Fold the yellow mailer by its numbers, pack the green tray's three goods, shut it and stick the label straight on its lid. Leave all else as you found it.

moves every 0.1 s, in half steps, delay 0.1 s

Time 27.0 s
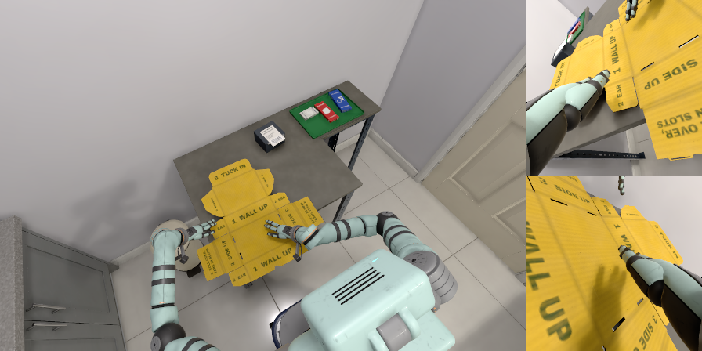C558 R505766337492599506421490561025t547587562i523620582m504629585e600732335 L421754333497600501440499420024t547413562i522380581m503373588e424711247

R494558503507506508500 L471582548534460476500
R496544503505504507500 L483572550529470484500
R502522501 L497536526515486494500
Rm500497504 L502508508
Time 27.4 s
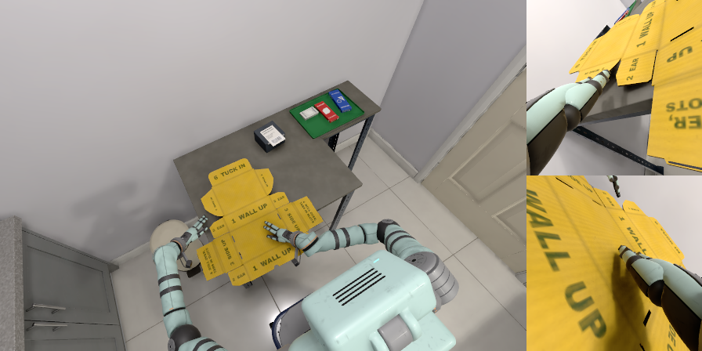C558 R504775338486598512424481562029t547587562i523623578m504633580e602737330 L416769341511597523464525410024t547413562i522380581m504373589e431723246

L503500504501500503500
Rm500495506 L502498501
Ri499496505m500495507
Rm500494508
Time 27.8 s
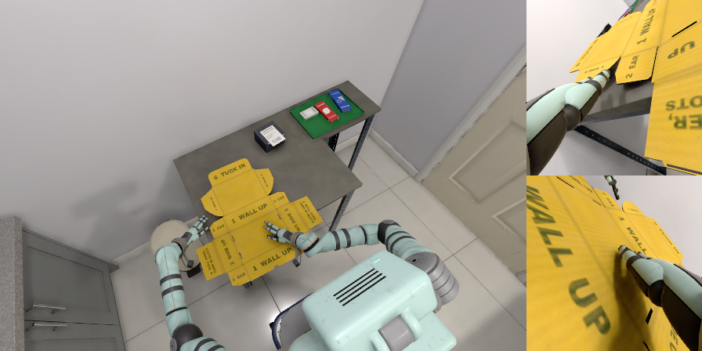C558 R504776338485598513424480562029t547587562i523624577m504634579e602737329 L416769342510597524464526410024t547413562i522380581m504373589e432724247

Ri499495506m500493509
Ri499494507
Rm500492510 L502494501
Ri499493508m500491511
Rm500490511 L503496499
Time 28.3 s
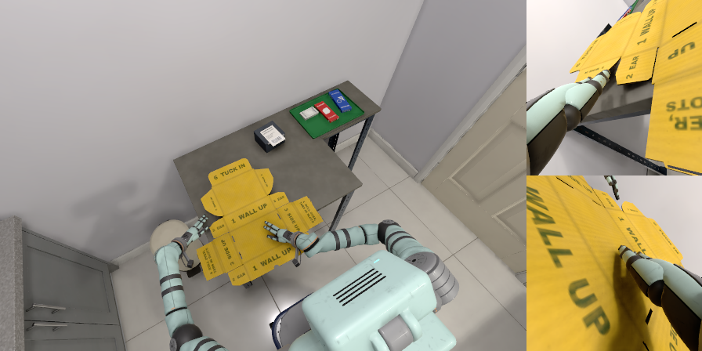C558 R504776338484598513424480562028t547587562i523623578m504633580e602737329 L416769342510597524464526410024t547413562i522380581m504373589e432724247

Ri499493508m500489512
R503508499i499492508m500489513
Ri499492509m500488513 L501500503500498500500
Ri499492509m500487513 L496514520504492497500
Rm500486514 L493526537508486498500
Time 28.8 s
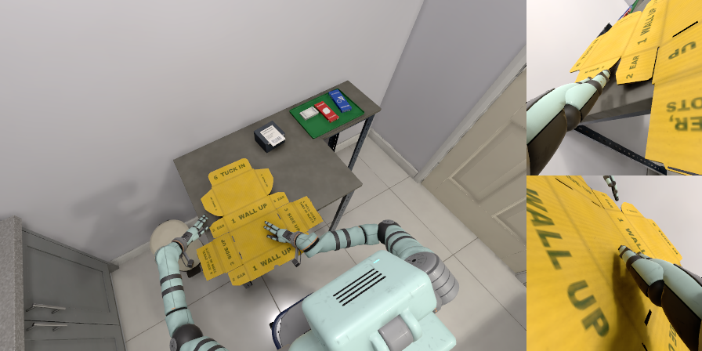C558 R503775338484598513424479562027t547587562i522622580m503632582e602737329 L416770343510597524465526410024t547413562i522380581m504373588e432724247

Ri499492508 L507524545507486499500
Rm500486514 L526514544504492500500
Rm500485514 L532492536505502498500
Ri500492508 L531470526507510499500
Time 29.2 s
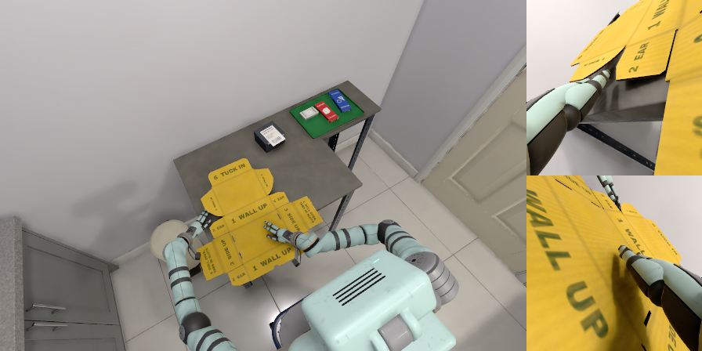C558 R503775339484598513424479562026t547587562i522621581m503631583e602737329 L418774352509595529472531409024t547413562i522380581m504373588e437726255

Rm500485514 L525450516511520497500
Rm500484514 L523438508518528492500
L526438503523530488500
Rm502484514 L527442497524530486500i501499499
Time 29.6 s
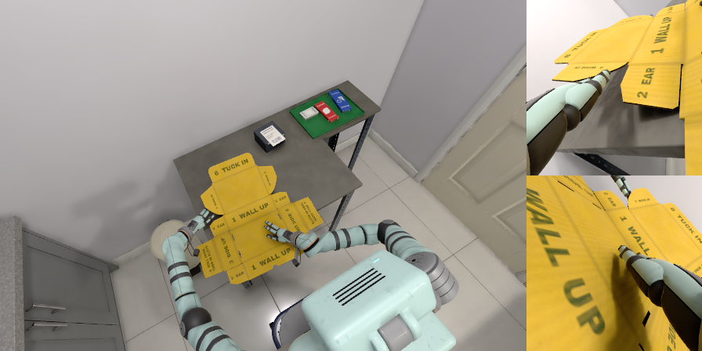C558 R503775339484598514425479562026t547587562i522621581m502630584e602737329 L423765355517592536462539417023t547413562i522381582m504373588e437724258

L524442481518534487500
L518442464511536492500i501498498
Rm503484515 L516448451505536496500i501498498
Ri501493508m503484515 L516454447501536498500i502497497
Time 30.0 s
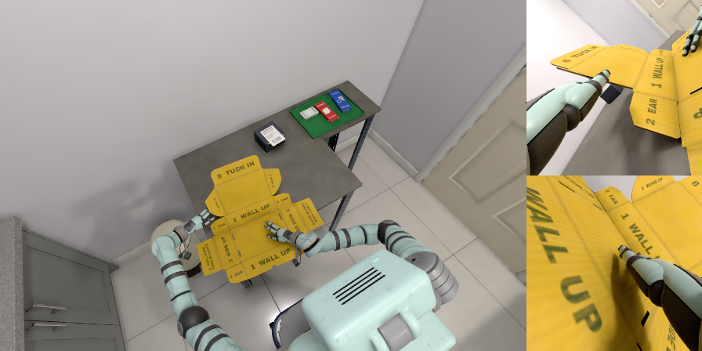C558 R503775339484598514425479563025t547587562i522620582m502629584e602737329 L428753352534585541447553434023t547413562i522381583m504373588e436722259

Ri501493507m503484515 L518464443501540498500
Rm504484515 L519474442500540500500
R504514497493500492500i502493507 L524486436496528503500i503498497
Ri501493506 L531494428493514508500i503498497
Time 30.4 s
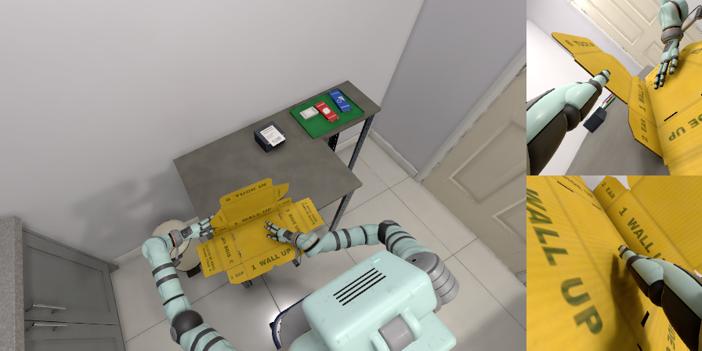C558 R503775339483598514425478563025t547587562i522620582m503629585e602737329 L432745337544585530429553454024t547413562i521379581m504373588e432719256

Ri501494506 L533500420491506511500
L531506419489502517500i503498498
L530516425488502518500i504498497
L527522435488502518500t501500500
